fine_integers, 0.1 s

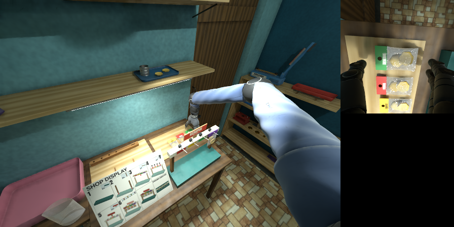R 910 -370 67, -2 -2 -100, -93 -35 3, 152, tips 0 -93 176, 15 91 178, -15 90 178. Base. Head -11 37. Camera 144 -23 910, 78 -14 -61, -18 -98 0
90996,-36957,6673,25618,-17683,-59,15230,0,-9252,17641,1517,9050,17822,-1517,9031,17821,0,0,0,-1847,6536

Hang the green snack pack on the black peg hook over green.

90947,-36765,5349,25657,-17704,-96,15133,0,-8752,17641,1517,8550,17822,-1517,8531,17821,0,-2,0,-1845,6537
